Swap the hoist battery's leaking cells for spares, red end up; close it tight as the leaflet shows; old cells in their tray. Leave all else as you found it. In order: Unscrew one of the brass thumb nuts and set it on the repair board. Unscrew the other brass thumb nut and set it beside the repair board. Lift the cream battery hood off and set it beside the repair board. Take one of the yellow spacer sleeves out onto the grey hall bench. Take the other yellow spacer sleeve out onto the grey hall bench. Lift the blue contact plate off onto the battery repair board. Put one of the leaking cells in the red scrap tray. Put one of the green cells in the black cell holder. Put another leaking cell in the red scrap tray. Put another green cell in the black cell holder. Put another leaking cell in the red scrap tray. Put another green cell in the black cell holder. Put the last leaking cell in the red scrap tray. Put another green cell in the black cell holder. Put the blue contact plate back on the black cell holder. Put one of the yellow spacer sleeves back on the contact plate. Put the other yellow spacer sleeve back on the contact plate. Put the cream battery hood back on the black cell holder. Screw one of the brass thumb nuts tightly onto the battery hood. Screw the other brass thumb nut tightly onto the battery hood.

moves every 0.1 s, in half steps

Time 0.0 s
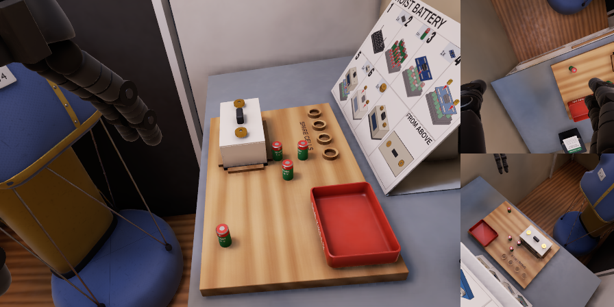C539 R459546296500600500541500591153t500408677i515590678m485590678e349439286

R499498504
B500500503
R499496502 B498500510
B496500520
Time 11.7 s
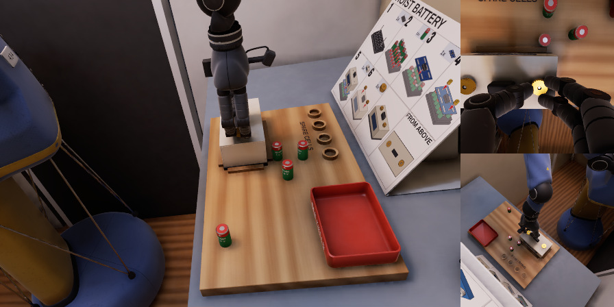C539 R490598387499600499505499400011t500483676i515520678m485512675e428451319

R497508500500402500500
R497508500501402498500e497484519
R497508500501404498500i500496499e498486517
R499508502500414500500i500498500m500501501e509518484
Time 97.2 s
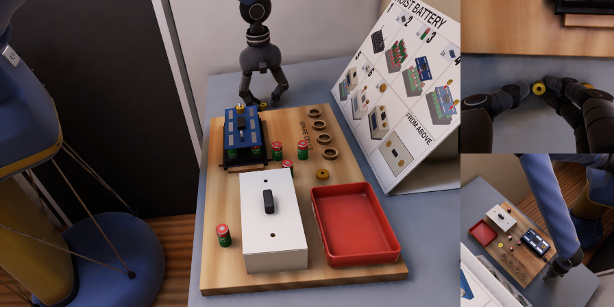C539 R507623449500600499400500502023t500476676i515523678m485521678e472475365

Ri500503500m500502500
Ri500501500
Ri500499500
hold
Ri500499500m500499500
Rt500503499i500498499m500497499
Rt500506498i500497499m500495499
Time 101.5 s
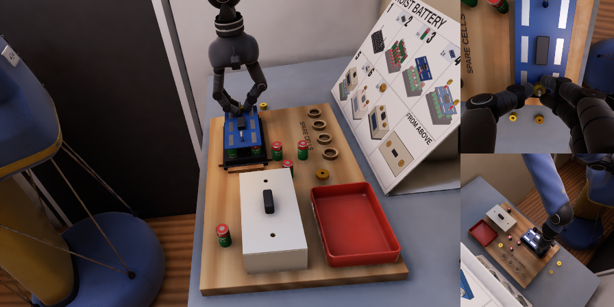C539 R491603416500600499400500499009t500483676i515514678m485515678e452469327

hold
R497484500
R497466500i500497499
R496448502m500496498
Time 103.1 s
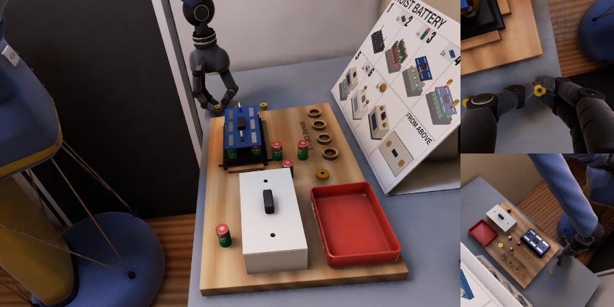C539 R473619447500600498404501529008t500484676i515513678m485515678e468469361

R496528502t500499500i500501500m500501500
R497512500t500498500i500502500m500502500
Rt500497500i500504500m500503500
Rt500496500i500505500m500505500
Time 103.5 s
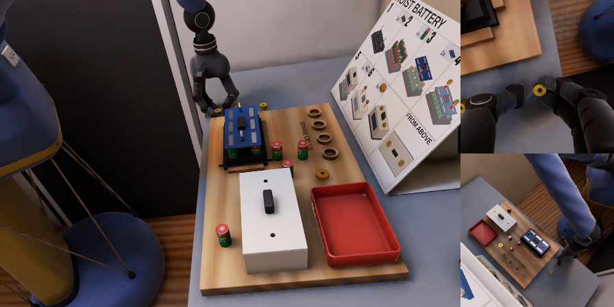C539 R473623448500600499404500529012t500482676i515516678m485516678e469471362

Rt500493500i500509500m500508500
Rt500492500i500506500m500508500
Rt500492500m500507500
R498494499t500492500i500503500m500507500
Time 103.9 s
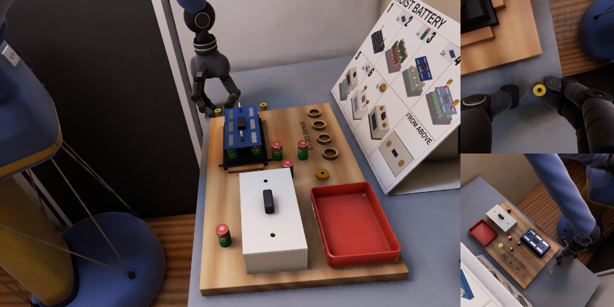C539 R473623448500600499404500529027t500474676i515522678m485524678e469472361

R500472497i500503500
R501446490500498500500t500500501m500501500
R510424464500492500500t500503500m500498500e463478436
R522414435499488502500t500504500e452482406
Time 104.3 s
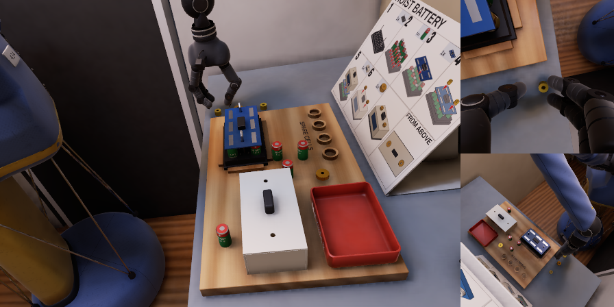C539 R475611442500600500403500526031t500472677i515525678m485526678e464467353

R530412417499486502500m500498500
R532416414498484499500
R535428408498482499500
R536446404497480500500
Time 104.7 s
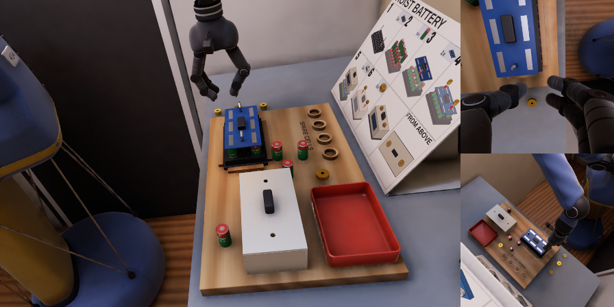C539 R482595423500600501401500513029t500474676i515525678m485525678e450465330

R540472399497480500500
R538492401496480499500e469536426
R531502418496484499500
R519504448496490499500
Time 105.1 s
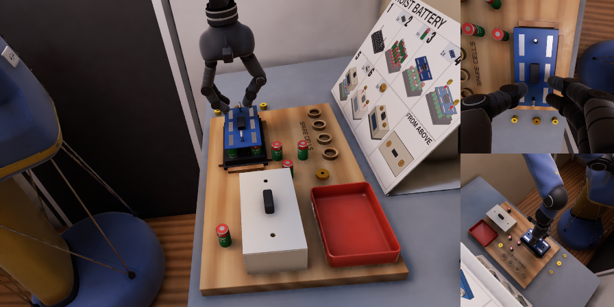C539 R490594404499600501400499500029t500474676i515525678m485525678e442471313

R508502472
hold
hold
hold
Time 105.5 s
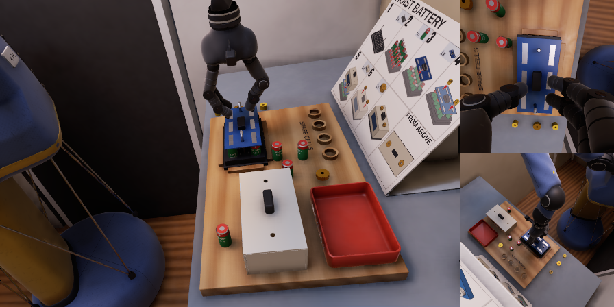C539 R491594401500600499400500499029t500474676i515525678m485525678e441472311

R499512502500500500500
R499528502
R499532502
R499528502
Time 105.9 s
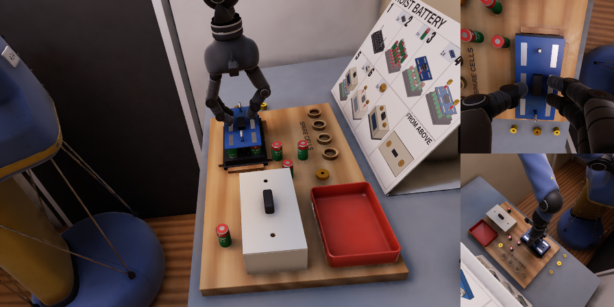C539 R491600401499600499400499499029t500474676i515525678m485525678e443474312

R496522502
R496516502
R497508500
hold
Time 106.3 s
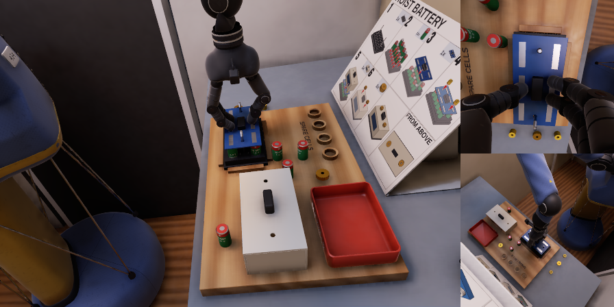C539 R491603401500600499400500499028t500474676i515525678m485525678e445475313

hold
Rt500503500i500497500m500497500
Rt500504500i500496500m500496500
Rt500504500
Rt500504500i500496500m500496500
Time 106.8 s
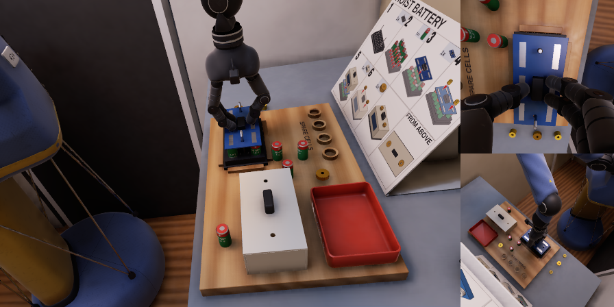C539 R491603401500600499400500499022t500477676i515521678m485522678e445475312

Rt500504500i500496500m500496500
Rt500504500i500496500
Rt500504500i500496500m500496500
Rt500499500i500501500m500496500
Rt500502499i500499499m500499499
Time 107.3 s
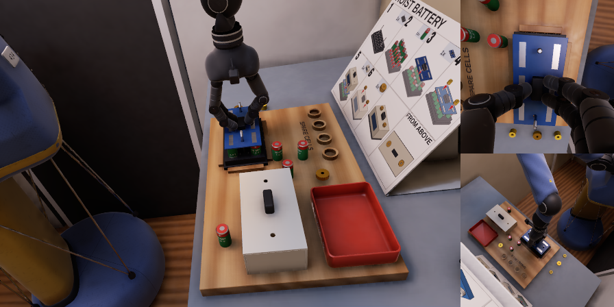C539 R491603401500600499400500499016t500480677i515519678m485518678e445475312

Rt500506498i500496499m500497499
Rt500510497i500493498m500495498
Rt500509497m500494498
Ri500493498m500493498
Rt500508497
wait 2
R497484500
R497466500
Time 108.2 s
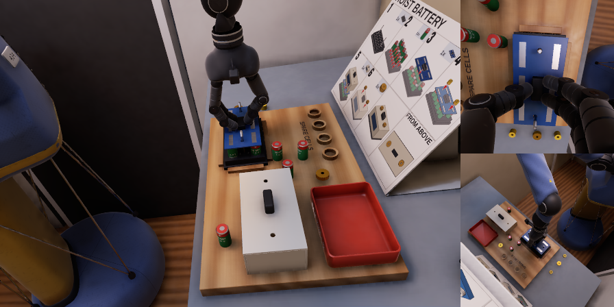C539 R491603401500600499400500499014t500482676i515517678m485517678e444475312

R497446503
R502436504
R529452512
R560476523
